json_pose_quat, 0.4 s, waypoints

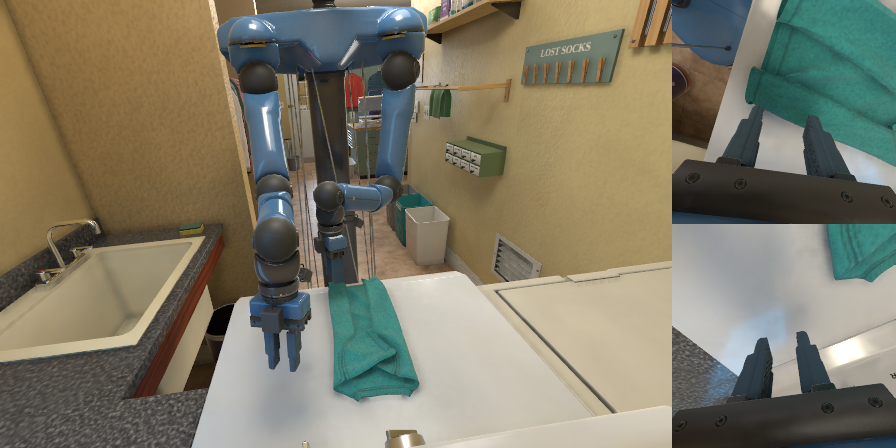R 691 -181 1037, 23 -6 -97, 31 95 1, 28. L 384 -60 1006, 6 -2 -100, 97 25 6, 45. Base. Camera 1113 -103 1478, -91 7 -40, 11 99 -7
{"right": {"position": [0.691, -0.181, 1.037], "rotation": [0.117, 0.158, 0.980, -0.013], "gripper": 0.028}, "left": {"position": [0.384, -0.060, 1.006], "rotation": [0.030, 0.610, 0.791, 0.013], "gripper": 0.045}, "base": [0.000, 0.000, 0.000]}

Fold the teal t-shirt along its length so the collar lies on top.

{"right": {"position": [0.692, -0.165, 1.033], "rotation": [0.097, 0.128, 0.987, 0.005]}, "left": {"position": [0.472, -0.010, 1.022], "rotation": [0.020, 0.401, 0.916, -0.026], "gripper": 0.042}}
